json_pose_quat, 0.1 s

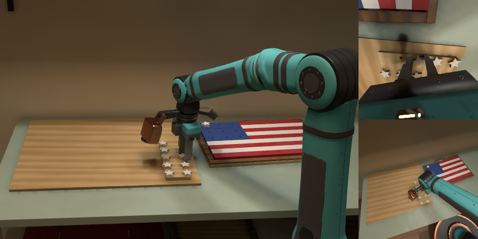R 479 391 41, 0 0 -100, -81 -58 0, 31. Camera -910 201 823, 89 14 -43, 17 -98 5
{"arm": {"position": [0.479, 0.391, 0.041], "rotation": [0.001, -0.889, 0.457, 0.001], "gripper": 0.031}}

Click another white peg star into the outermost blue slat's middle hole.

{"arm": {"position": [0.484, 0.389, 0.066], "gripper": 0.028}}
